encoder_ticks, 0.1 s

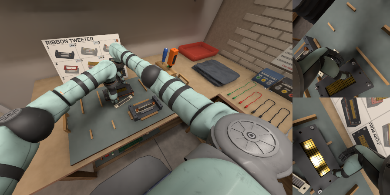R joints 84 20 -37 21 88 -109 36, 631 -189 56, -59 -11 -80, 79 16 -60, 38, tips 13 14 104, 18 64 105, 3 65 105. L joints 90 3 -65 49 110 -109 -78, 547 -83 56, 59 6 -81, 80 8 59, 37, tips 12 -14 105, 17 -64 105, 3 -64 105. Torso joints 234. Base. Camera 136 -43 514, 52 -37 -77, -51 -86 7
3008,2278,1631,2286,3053,808,2457,38,13,14,104,18,64,105,3,65,105,3069,2087,1310,2601,3300,804,1157,37,12,-14,105,17,-64,105,3,-64,105,234,0,0,2048

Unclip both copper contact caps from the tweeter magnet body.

2956,2341,1659,2467,3096,706,2580,29,13,19,104,18,60,105,3,61,105,3085,2111,1320,2653,3364,750,1216,26,12,-21,105,17,-60,105,3,-59,105,234,0,0,2048
